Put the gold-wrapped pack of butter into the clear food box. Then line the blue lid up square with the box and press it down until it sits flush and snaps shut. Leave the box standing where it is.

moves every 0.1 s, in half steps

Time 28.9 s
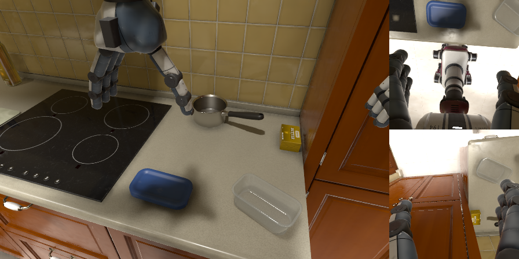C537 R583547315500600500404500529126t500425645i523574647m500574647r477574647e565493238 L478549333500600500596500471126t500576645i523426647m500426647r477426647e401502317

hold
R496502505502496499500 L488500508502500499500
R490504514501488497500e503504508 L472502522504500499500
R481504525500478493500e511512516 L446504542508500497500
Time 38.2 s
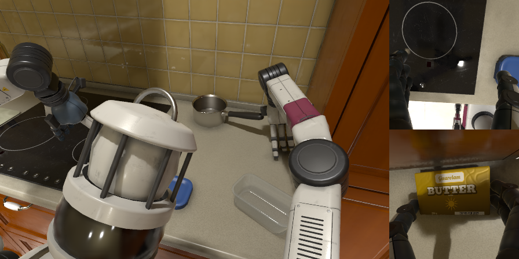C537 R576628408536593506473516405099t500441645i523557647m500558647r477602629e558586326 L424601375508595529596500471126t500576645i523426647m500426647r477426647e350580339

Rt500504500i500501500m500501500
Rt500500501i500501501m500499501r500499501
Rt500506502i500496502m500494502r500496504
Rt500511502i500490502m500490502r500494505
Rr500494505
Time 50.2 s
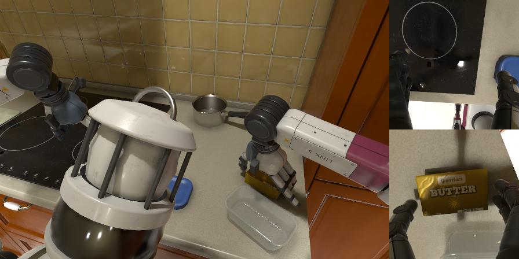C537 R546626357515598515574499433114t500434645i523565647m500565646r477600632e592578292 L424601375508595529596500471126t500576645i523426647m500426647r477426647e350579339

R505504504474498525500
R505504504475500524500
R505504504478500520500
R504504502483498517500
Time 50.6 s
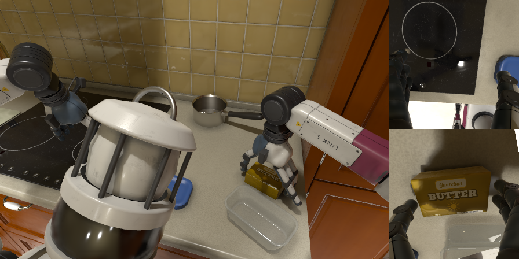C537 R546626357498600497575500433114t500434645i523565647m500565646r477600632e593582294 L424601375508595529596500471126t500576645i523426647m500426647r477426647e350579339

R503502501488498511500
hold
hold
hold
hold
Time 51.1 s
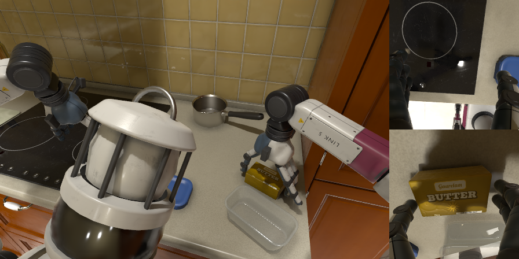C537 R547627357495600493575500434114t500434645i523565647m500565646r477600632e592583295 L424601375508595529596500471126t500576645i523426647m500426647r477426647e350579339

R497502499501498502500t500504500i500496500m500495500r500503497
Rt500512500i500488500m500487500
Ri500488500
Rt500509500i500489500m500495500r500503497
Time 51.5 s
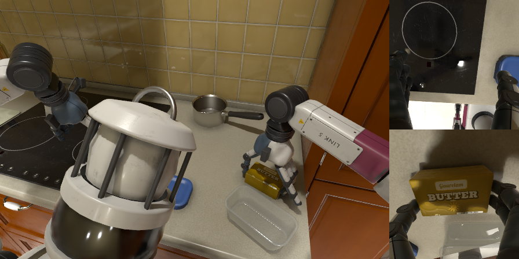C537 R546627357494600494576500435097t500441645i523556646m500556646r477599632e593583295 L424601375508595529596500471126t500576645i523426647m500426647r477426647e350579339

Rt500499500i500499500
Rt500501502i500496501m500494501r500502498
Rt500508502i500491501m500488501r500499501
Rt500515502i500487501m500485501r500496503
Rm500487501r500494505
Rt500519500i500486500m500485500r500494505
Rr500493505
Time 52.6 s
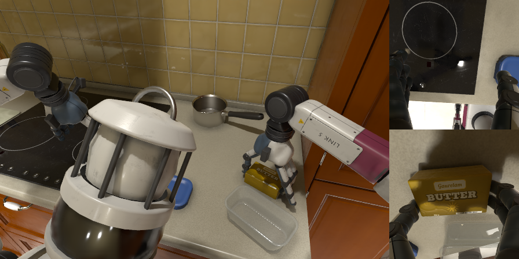C537 R546627357494600494576500435095t500441645i523553647m500553647r477588640e593583295 L424601375508595529596500471126t500576645i523426647m500426647r477426647e350579339

R500472500
R500452500
R500436500
R500430500t500518501r500499501e485476506
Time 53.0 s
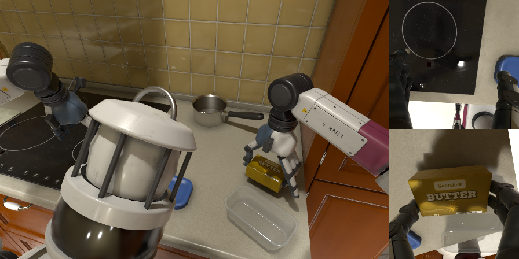C537 R546618357494600494576501435095t500441645i523553647m500553647r477589640e591579295 L424601375508595529596500471126t500576645i523426647m500426647r477426647e350579339

R500432500
R500446500
R499462498r500500499
R499480498
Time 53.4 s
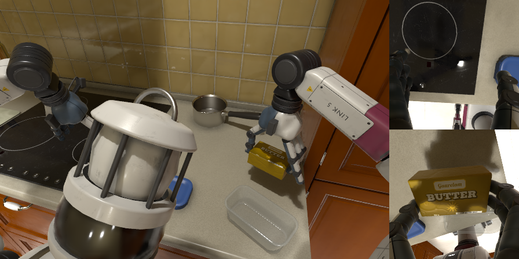C537 R546606357494600494576500435095t500441645i523553647m500553647r477587642e588575296 L424601375508595529596500471126t500576645i523426647m500426647r477426647e350580339

hold
hold
hold
R493498483
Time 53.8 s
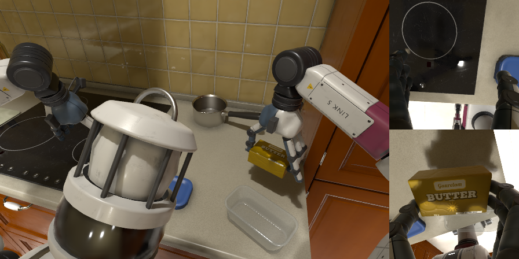C537 R546605357494600494576500435095t500441645i523553647m500553647r477584643e588574296 L424601375508595529596500471126t500576645i523426647m500426647r477426647e350580339

R485500464500504500500
R479500442502506499500
R473500426501506497500
R468500418499506498500
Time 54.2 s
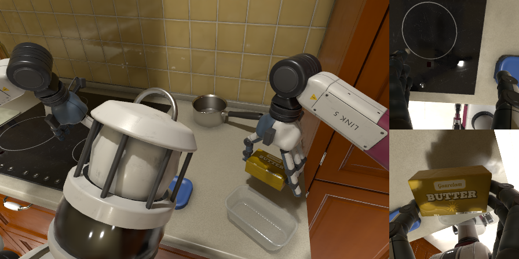C537 R542606346495600495573500432095t500441645i523553647m500553647r477584643e591574290 L424601375508595529596500471126t500576645i523426647m500426647r477426647e350580339

R466500419500506500500
R471500423500506500500
R474500431498506501500e514506478
R478498447498504501500e514518493
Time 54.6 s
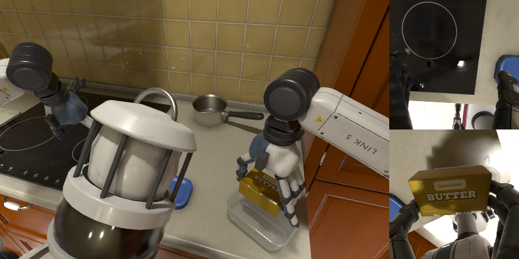C537 R535606329495600496570500429095t500441645i523553647m500553647r477584643e595573282 L424601375508595529596500471126t500576645i523426647m500426647r477426647e350580339

R486500466498502501500e506512501
R494500485
R498498494
hold
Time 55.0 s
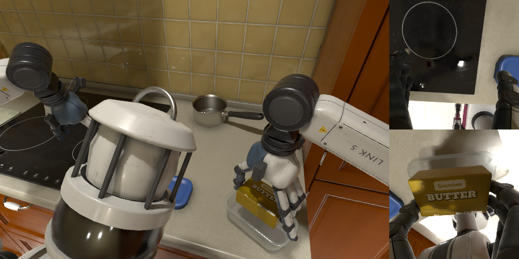C537 R533606325495600495569500428095t500441645i523553647m500553647r477584643e596575282 L424601375508595529596500471126t500576645i523426647m500426647r477426647e350579339

hold
R499518503
R499538503
R501552502
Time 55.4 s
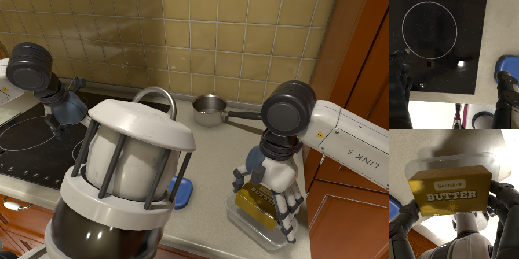C537 R533610325495600495570500428095t500441645i523553647m500553647r477584643e597576282 L424601375508595529596500471126t500576645i523426647m500426647r477426647e350579339

R501554502
R500550500
R499544498
R499534498
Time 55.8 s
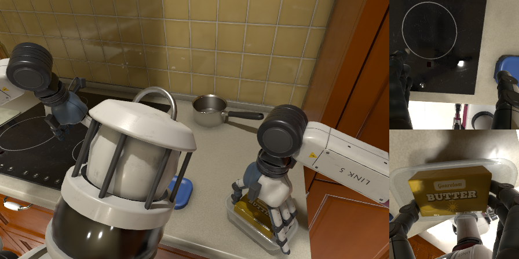C537 R533622325495600495570500428095t500441645i523553647m500553647r477584643e599581282 L424601375508595529596500471126t500576645i523426647m500426647r477426647e350579339

R502524499
R500512500
R500504500
hold
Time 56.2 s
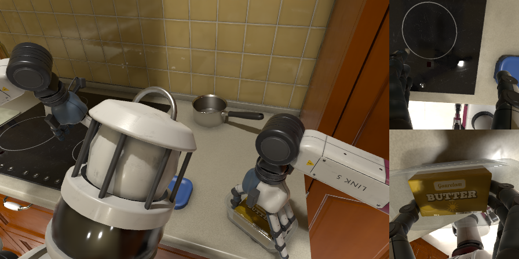C537 R533625325495600495570500428095t500441645i523553647m500553647r477585643e599582282 L424601375508595529596500471126t500576645i523426647m500426647r477426647e350579339

hold
R505498507
R507496514
R512498521501498502500
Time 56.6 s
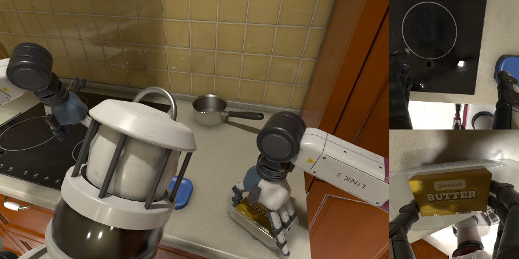C537 R535625327495600495570500428095t500441645i523553647m500553647r477585643e599582282 L424601375508595529596500471126t500576645i523426647m500426647r477426647e350580339

R513498523
R513498523500498500500
R514500524
R514500524502498499500
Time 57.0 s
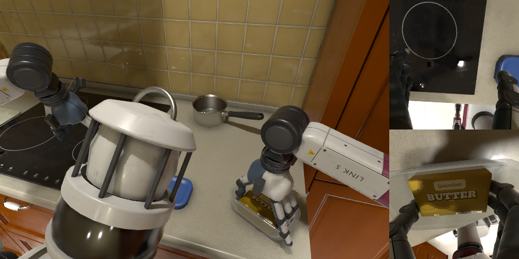C537 R538625332494600494571500429095t500441645i523553647m500553647r477585643e599583283 L424601375508595529596500471126t500576645i523426647m500426647r477426647e350579339

R513500523
R510502518
R507506510500498500500t500513501i500490500m500489500r500502499
R503506505t500504500i500497500m500496500r500501499
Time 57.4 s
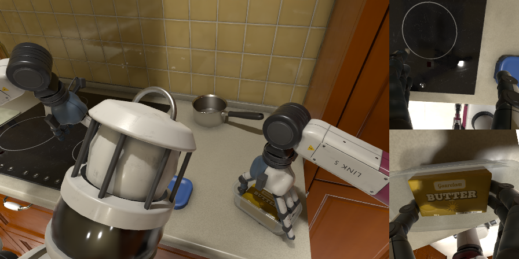C537 R540626335495600494572500430095t500441645i523553647m500554647r477586642e599584285 L424601375508595529596500471126t500576645i523426647m500426647r477426647e350579339

Rt500499500i500501500m500501500r500499500
Rt500498500i500502500m500502500r500498501
Rt500497500i500503500m500503500r500500501
Rr500498502
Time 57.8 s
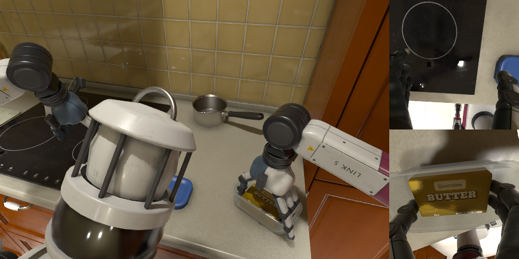C537 R540626336495600494572500430100t500438645i523555647m500556647r477586642e599584285 L424601375508595529596500471126t500576645i523426647m500426647r477426647e350579339

Ri500503500m500503500r500501500
Ri500503500m500504500
Ri500504500
Rm500504500r500501500
Ri500504499
Ri500504499m500504499
Rr500502499
